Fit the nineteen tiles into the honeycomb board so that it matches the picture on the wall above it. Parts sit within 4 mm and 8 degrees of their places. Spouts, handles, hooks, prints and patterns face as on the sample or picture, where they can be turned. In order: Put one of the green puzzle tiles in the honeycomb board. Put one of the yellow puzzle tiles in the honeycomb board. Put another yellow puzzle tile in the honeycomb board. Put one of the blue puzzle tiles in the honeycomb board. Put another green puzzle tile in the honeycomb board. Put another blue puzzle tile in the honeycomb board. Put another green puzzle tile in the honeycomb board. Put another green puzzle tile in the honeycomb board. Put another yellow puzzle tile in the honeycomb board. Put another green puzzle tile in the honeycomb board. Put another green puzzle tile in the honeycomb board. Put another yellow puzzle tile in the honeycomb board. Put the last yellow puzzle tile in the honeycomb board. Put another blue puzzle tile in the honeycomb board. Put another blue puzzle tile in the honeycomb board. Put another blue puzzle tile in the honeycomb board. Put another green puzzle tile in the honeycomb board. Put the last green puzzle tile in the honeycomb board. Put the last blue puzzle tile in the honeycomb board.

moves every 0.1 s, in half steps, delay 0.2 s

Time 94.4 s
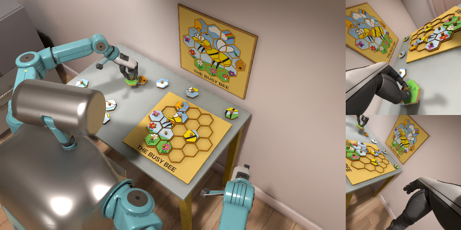C553 R538730346500600500540500592096t515488623i521606624m504606625e502680256 L445757488499600500401499512001t516464624i516443625m507455563e354706468

L561500386500544500500e552506507
L561500386500542500500e560508507
L561502386500544500500e568508505
L559500387498544501500e577508500
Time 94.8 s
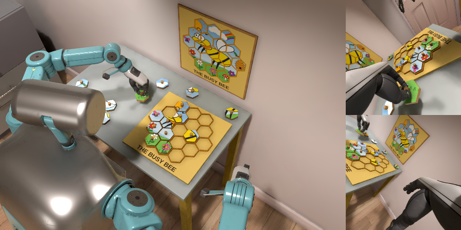C553 R538730346500600500540500592096t515488623i521606624m504606625e503681256 L456758466500600501408500540001t516464624i516442625m507455562e365708469

L559498387498544501500e583506494
L561500386499544498500e590508488
L561502386499544498500e597508482
L559502387498544501500e601508475
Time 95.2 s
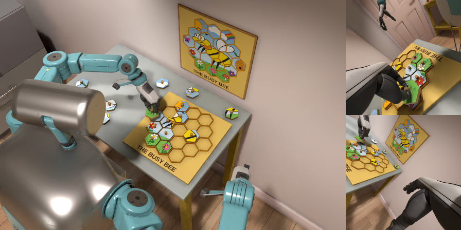C553 R538730346500600500540500592096t515488623i521606624m504606625e503680256 L471758439500600500429500570001t516464624i516442625m507455562e383709468

L559500387500542500500e606506463
L561500386500542500500e607508453
L559504389499542498500e605508443
L551510404500538500500
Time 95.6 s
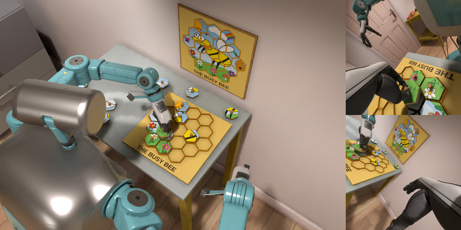C553 R538730346500600500540500592096t515488623i521606624m504606625e503680256 L482758418500600500451499587001t516464624i516442625m507455562e405711461

L540510425500530500500
L524510452499518498500
L513508478499508498500
L505504495
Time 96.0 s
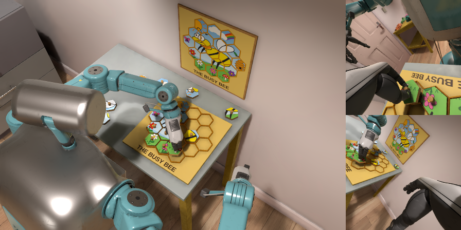C553 R538730346500600500540500592096t515488623i521606624m504606625e503680256 L491760401500600500472500596001t516464624i516442625m507455562e420712450

hold
hold
hold
L499510502500498500500
L497520503
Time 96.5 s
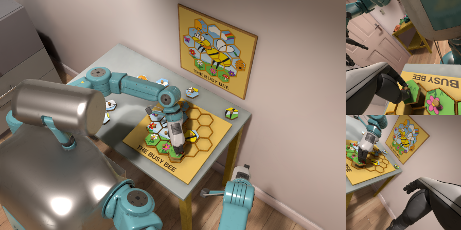C553 R538730346500600500540500592096t515488623i521606624m504606625e503680256 L491761401500600500472500596001t516464624i516442625m507455562e421713449

L497524503500498500500
L499524502
L501520502
L500516500
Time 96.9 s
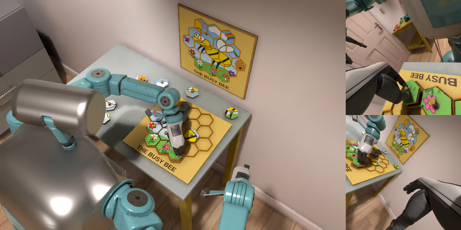C553 R538730346500600500540500592096t515488623i521606624m504606625e503680256 L491766401500600500471500596001t516464624i516442625m507455562e420715449

L500512500
L500508500t502492498i501508498
Lt500497499i500503499
Lt500501500i500499500
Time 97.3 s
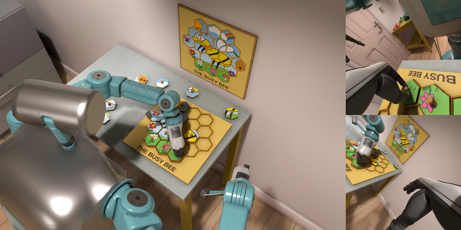C553 R538730346500600500540500592096t515488623i521606624m504606625e502680256 L491768401500600500471500596001t516465624i516442626m507455562e420717449

Lt500501500
Lt500502500i500498500
Lt500502500i500498500
Lt500504500i500496500
Lt500503500m500500502
Li499498500m500503504
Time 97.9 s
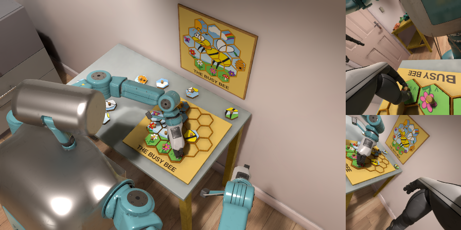C553 R538730346500600500540500592096t515488623i521606624m504606625e503680256 L491768401500600500471500596006t516468624i516439626m507455562e420717449

Lm500501507
Lt500502500i499498500m500500504
L500494500t500503500i500497500m500500503
L500486500m499499504
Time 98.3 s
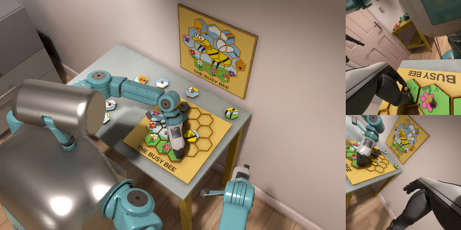C553 R538730346500600500540500592096t515488623i521606624m504606625e503680256 L491768401500600500471500596009t515470624i515436626m507457568e420717449

L498474501i500499500e500480506
L495468503m500499503
L480468511m500500502
L461472525498504501500m500500502
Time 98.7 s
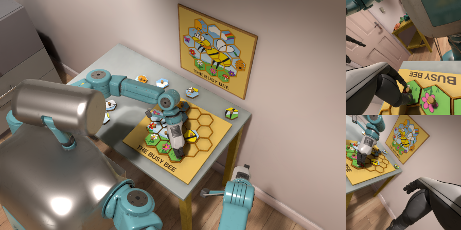C553 R538730346500600500540500592096t515488623i521606624m504606625e503680256 L490764402500600500471500596013t515473624i516434626m506456572e420714450

L433480543498506501500
L410490557500508500500m500500501e417496555
L395498565501510502500e403496555
L391500566501512502500e398500546
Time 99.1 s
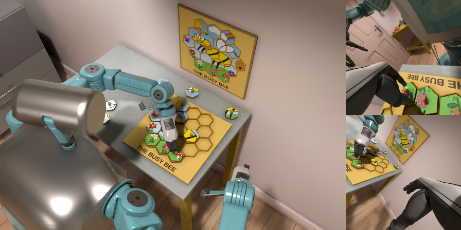C553 R538730346500600500540500592096t515488623i521606624m504606625e502681256 L477759410501600500474500597013t515473624i515434626m506456574e408713459

L391500566500512500500e394502537
L391500566500512500500e392498529
L390502569499510502500e392496521
L390502569499510502500e392494512
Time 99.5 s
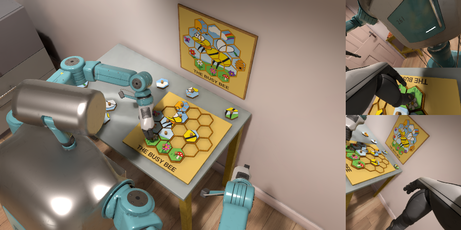C553 R538730346500600501540500592096t515488623i521606624m504606625e502680256 L454758424501600500482500598013t515473624i515434626m506456574e385712467

L390500569501512502500
L390500567501512502500
L392508568501510502500
L393514566501510502500
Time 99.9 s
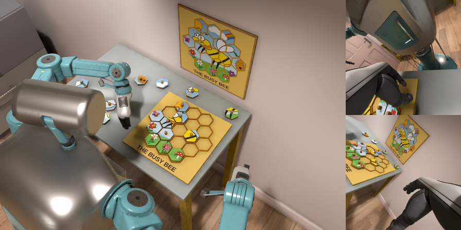C553 R538730346500600500540500592096t515488623i521606624m504606625e502680256 L434758436501600500489500599013t515473624i515434626m506456574e362711468

L408520558501510502500e425490483
L426522547501508502500e444490484
L454520531
L477518514501502502500
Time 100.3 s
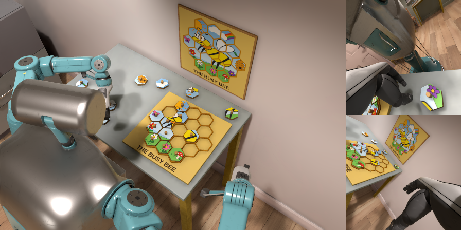C553 R538730346500600500540500592096t515488623i521606624m504606625e502681256 L412762450501600500496500600013t515473624i515434626m506456574e345709465

L493512504
L499506502
L500502500500500500500
hold
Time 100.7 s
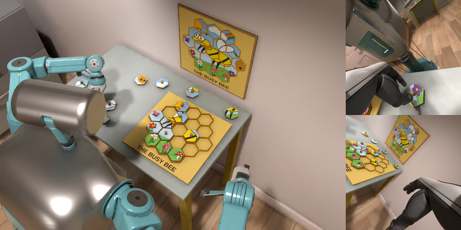C553 R538730346500600500540500592096t515488623i521606624m504606625e502680256 L409765452500600500497500600013t515473624i515434626m506456574e344710464

hold
hold
L500508500
L501518502t500498500i500503500
L501524502t500496499i500505499
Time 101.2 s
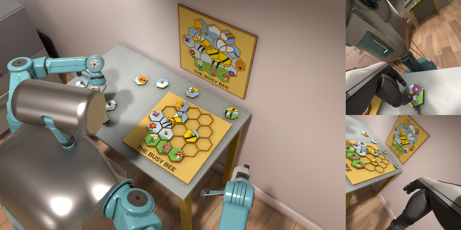C553 R538730346500600500540500592096t515488623i521606624m504606625e503680256 L409765452500600500497500600013t515473624i515434626m506456574e343710464

L500526500t500498500i500502500
L500522500
L500516500t500499500i500502500
Lt499496500i500505500
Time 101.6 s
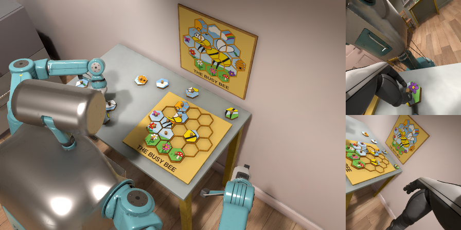C553 R538730346500600500540500592096t515488623i521606624m504606625e503680256 L409770452500600500497500600009t515470624i516436626m506456574e344712464

Li500506500
Lt500496500i501505500
Lt500501500i501506500
Li501506500
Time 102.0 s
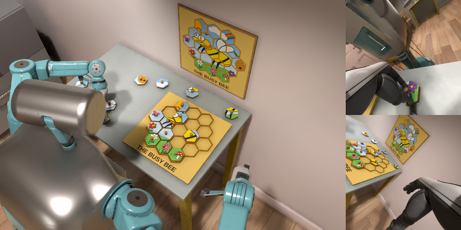C553 R538730346500600500540500592096t515488623i521606624m504606625e503680256 L409771452500600500497500600003t515467624i516442626m506456574e344712464

Lt500496499i500504498
L500502500t501490498i501506497m500500498
L500500500t501486496i501508496m500500497
L500490500m500500497
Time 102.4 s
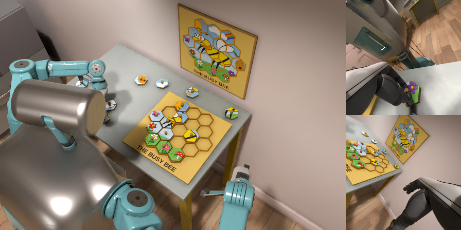C553 R538730346500600500540500592096t515488623i521606624m504606625e503680256 L409771452500600500497500600002t515467624i516444625m506456574e344712464

L502478499i502510497m500500497
L504462499i502511496m500500497
L511452495500496500500t502491497m500500497
L535450484500488500500
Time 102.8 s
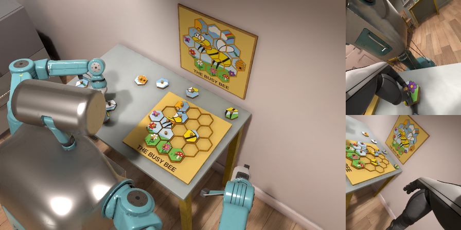C553 R538730346500600500540500592096t515488623i521606624m504606625e503680256 L409767452500600500497500600001t515465624i516443626m506456570e344711464

L563456471498480501500m500500497e533488514
L591472459500470500500
L611486450500464500500
L621494443499460498500m500500497
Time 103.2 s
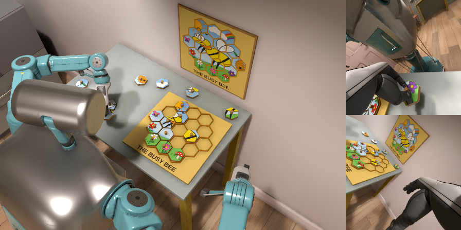C553 R538730346500600500540500592096t515488623i521606624m504606625e503680256 L424758445499600500480499598001t515466624i516444625m506456566e351709467

L625498442499458498500e584506511
L625500442499456498500e593500506
L625500442499456498500t501489497m500499498e598500501
L625500442499458498500e602500493
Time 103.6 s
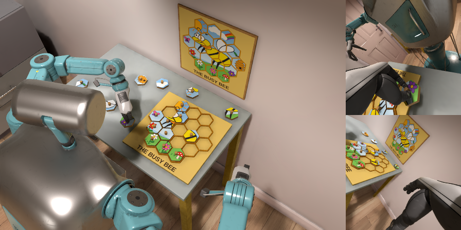C553 R538730346500600500540500592096t515488623i521606624m504606625e503680256 L447757434499600500455499589001t515466624i516444625m506456564e369710469

L626502444499458498500e604496485
L628500443501458498500e608492477
L625502442501458498500e610490469
L625504442499458498500e609490458
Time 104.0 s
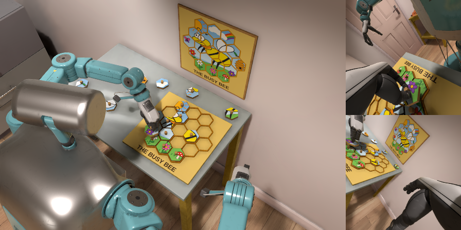C553 R538730346500600500540500592096t515488623i521606624m504606625e503680256 L473757422499600500430499572002t515466624i516444625m506455562e392709466

L622506445499458498500
L607508451501462498500
L587510460501470498500
L554512477501482498500
